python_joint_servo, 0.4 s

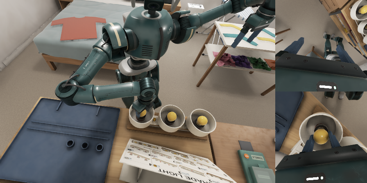R joints 77 55 -77 126 -95 97 -128, 361 -199 128, 0 -1 -100, -30 95 -1, 46. L joints 149 63 -112 102 -57 115 -139, 351 332 401, 0 0 -100, 0 -100 0, 110. Torso joints 436. Base. Camera 609 -397 736, -50 31 -81, 45 89 7
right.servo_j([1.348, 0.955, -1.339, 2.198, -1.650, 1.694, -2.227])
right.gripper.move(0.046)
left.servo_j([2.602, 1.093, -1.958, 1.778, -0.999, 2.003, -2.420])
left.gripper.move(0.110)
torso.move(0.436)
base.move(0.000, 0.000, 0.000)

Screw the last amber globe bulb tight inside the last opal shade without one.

right.servo_j([1.360, 0.950, -1.339, 2.199, -1.643, 1.705, -1.325])
right.gripper.move(0.041)
left.servo_j([2.605, 1.087, -1.956, 1.766, -0.995, 2.010, -2.423])
torso.move(0.432)
